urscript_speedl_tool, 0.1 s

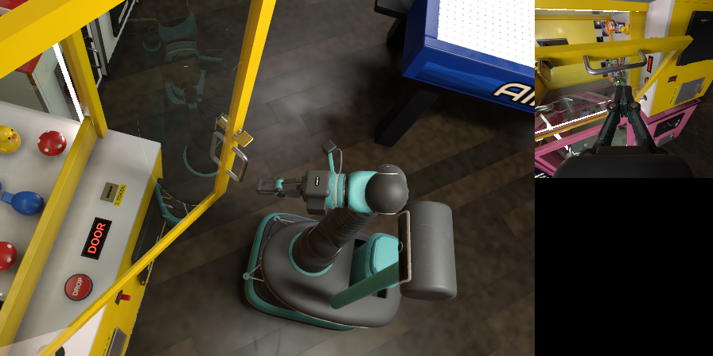R 143 847 349, -91 38 14, 38 92 -6, 0. Camera 2012, 16 91 39, 98 -17 0

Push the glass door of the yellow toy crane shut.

speedl(in_tool([0.054, -0.022, 0.058, 0.08, 0.01, -0.02]), a=5)
rq_move(255)
